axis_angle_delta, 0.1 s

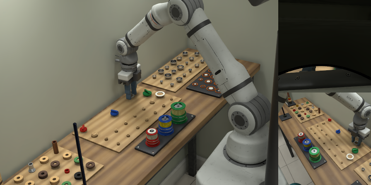R 616 -126 22, 1 0 -100, 6 -100 0, 34. Camera -362 1234 994, 49 -71 -50, -84 -53 -7

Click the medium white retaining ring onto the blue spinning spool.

position: 0.0 0.0 0.1; gripper: 3.1
